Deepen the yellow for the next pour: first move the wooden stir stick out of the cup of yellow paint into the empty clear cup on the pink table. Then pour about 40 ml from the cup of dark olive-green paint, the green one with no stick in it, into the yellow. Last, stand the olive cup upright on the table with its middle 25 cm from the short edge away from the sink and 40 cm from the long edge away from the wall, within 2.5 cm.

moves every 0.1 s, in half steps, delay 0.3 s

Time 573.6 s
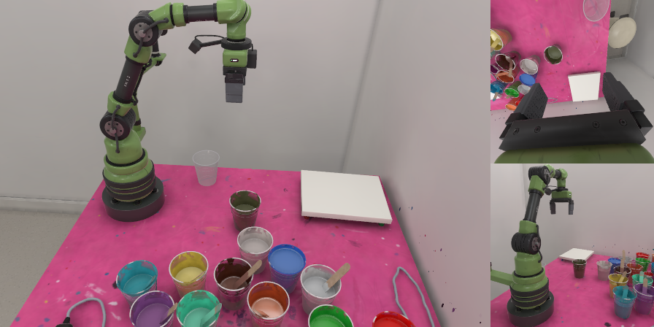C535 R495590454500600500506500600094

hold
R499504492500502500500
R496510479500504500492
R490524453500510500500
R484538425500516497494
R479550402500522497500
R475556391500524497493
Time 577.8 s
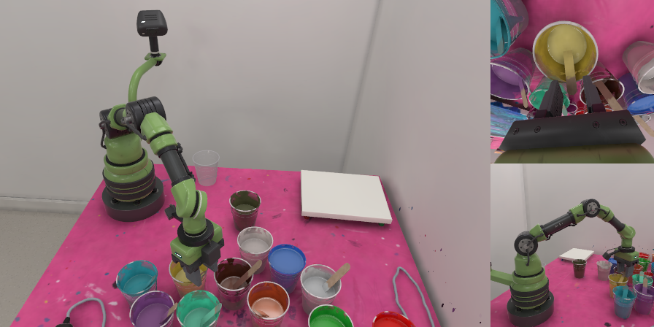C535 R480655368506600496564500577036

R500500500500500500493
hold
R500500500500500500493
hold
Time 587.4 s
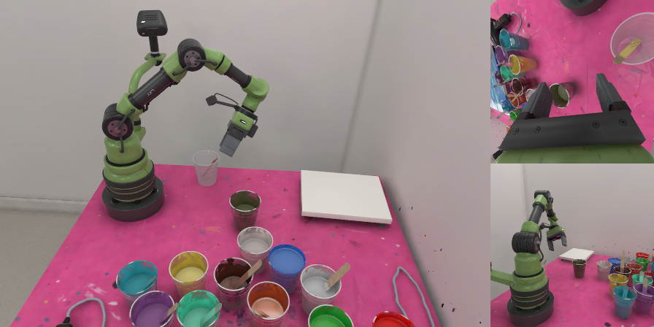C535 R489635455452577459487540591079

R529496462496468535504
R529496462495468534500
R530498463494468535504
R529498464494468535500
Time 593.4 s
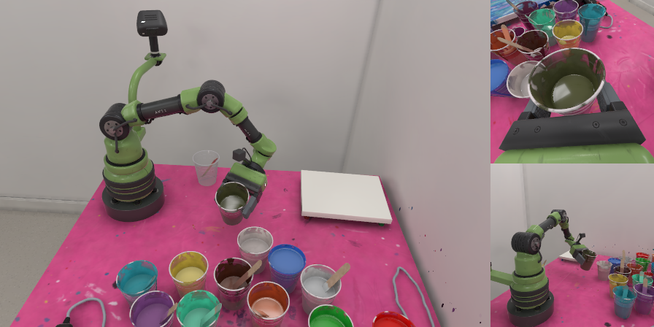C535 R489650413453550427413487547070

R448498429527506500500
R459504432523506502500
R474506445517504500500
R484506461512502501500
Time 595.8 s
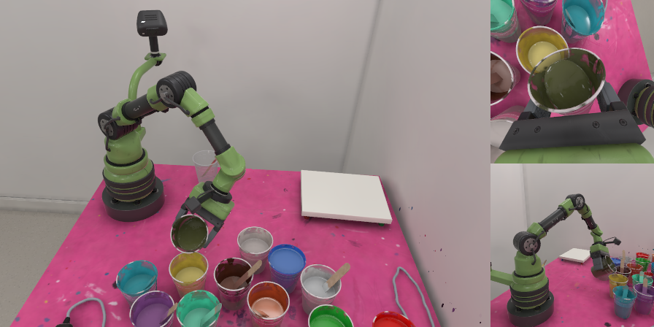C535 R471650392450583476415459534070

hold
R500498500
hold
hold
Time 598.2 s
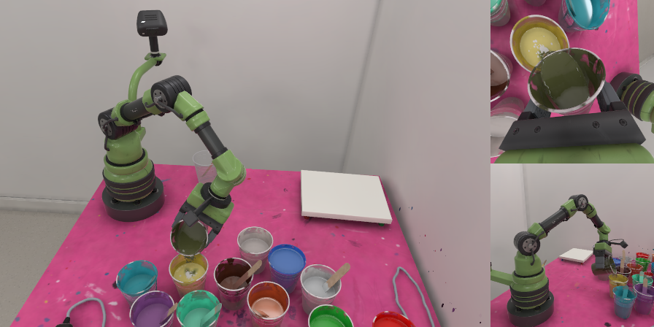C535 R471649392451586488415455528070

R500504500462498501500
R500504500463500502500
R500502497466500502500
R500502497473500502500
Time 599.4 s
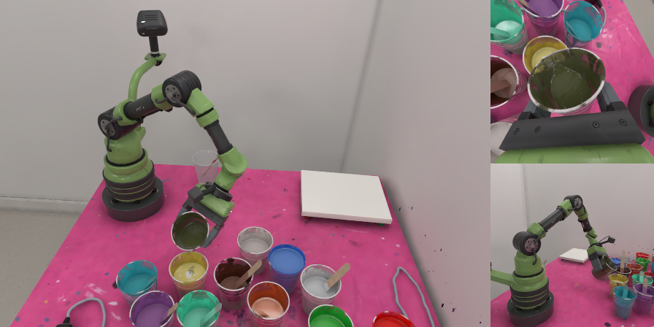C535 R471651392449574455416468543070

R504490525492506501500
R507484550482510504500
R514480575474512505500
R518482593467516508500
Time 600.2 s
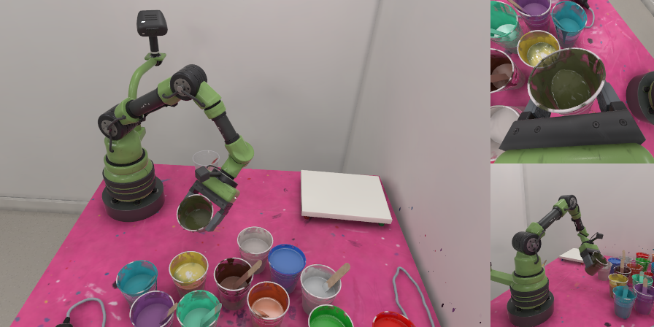C535 R474647408441562447422474557070

R524532598464520508500
R520546587463520510500
R516560569461520508500
R510572547464518508500
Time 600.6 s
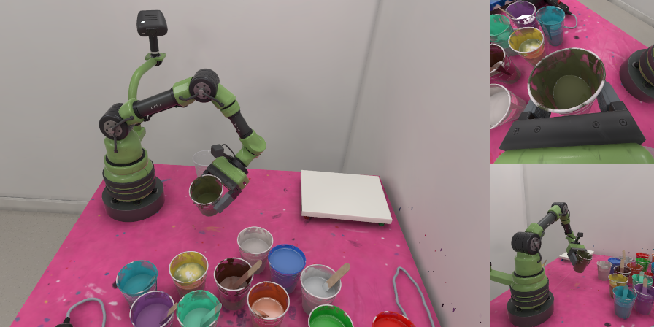C535 R478650423434548442429483568070

R505574526471516506500
R502564511482510504500
R499548504490506503500
R499532502
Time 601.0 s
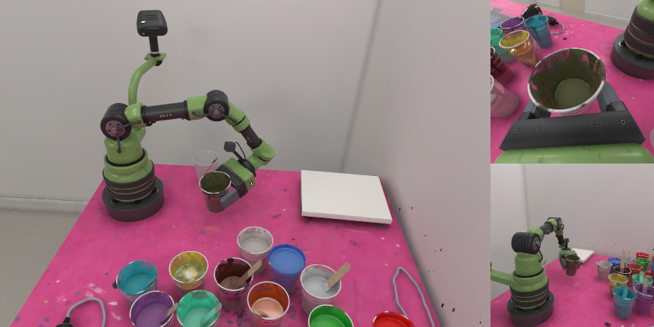C535 R481660435425531442438496578070

R500520500
R501512498
hold
hold
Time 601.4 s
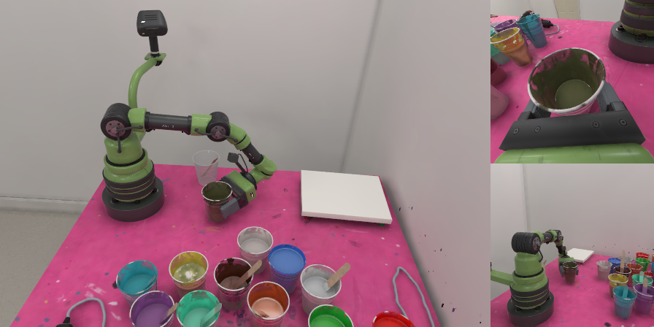C535 R481668436422526443441500580070

hold
hold
R500500500500500500524
hold
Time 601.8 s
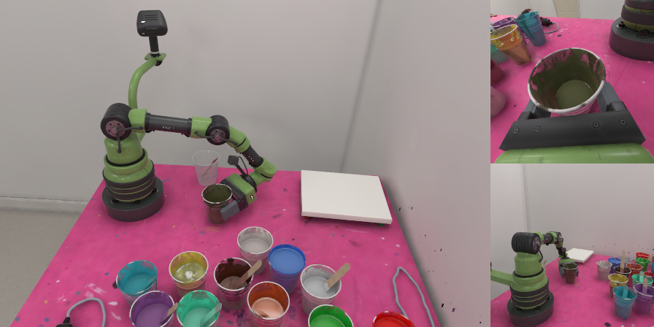C535 R481669436422526443441500580070

hold
hold
hold
R505498504
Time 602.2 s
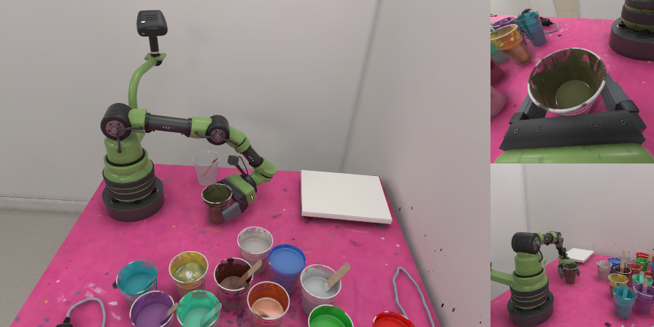C535 R481669436422526443441500580094

R508494509
R518484516501500498500
R526472519502500497500
R527450518506500492500
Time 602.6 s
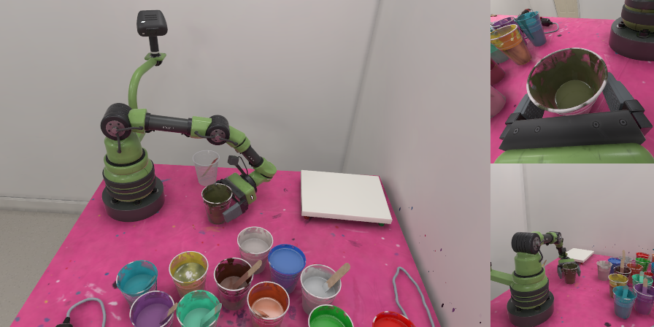C535 R481669436422526443441500580094

R519428514510500487500
R513410510513500482500
R508402509514500481500
R508404506514500481500
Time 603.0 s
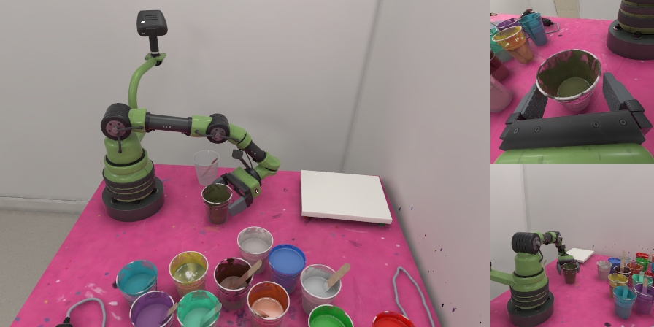C535 R485663439423530443441500580094

R506410505513500482500
R505430504511500486500
R503450502507500490500
R502474501504500495500
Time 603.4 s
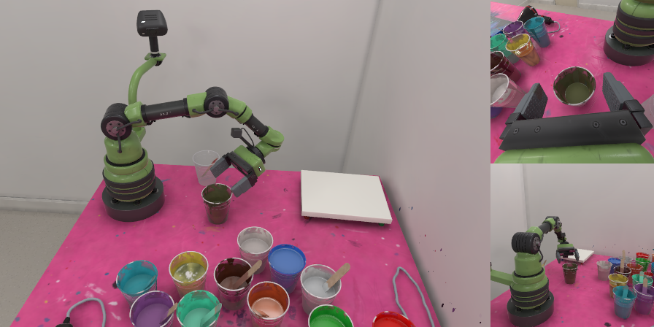C535 R487646440428543446440500580094

R500488500
hold
hold
hold
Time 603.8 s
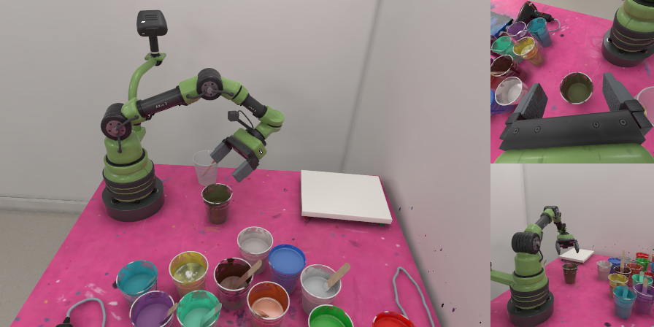C535 R488638441431550448440500580094

hold
hold
hold
hold
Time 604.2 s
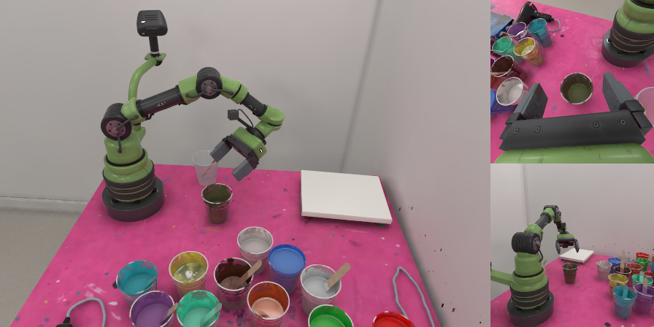C535 R488638441431550448440500580094

hold
hold
hold
hold
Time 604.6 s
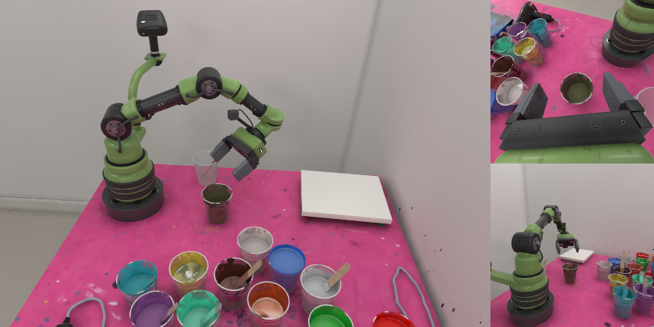C535 R488638441431550448440500580094

hold
hold
hold
hold
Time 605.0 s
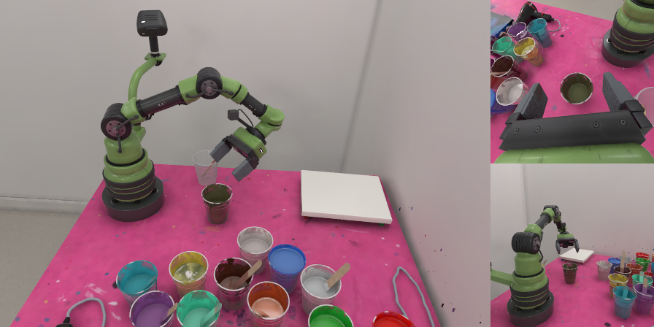C535 R488638441431550448440500580094

hold
hold
hold
hold
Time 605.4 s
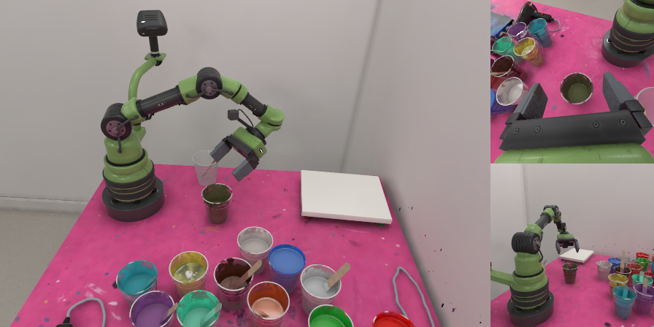C535 R488638441431550448440500580094

done
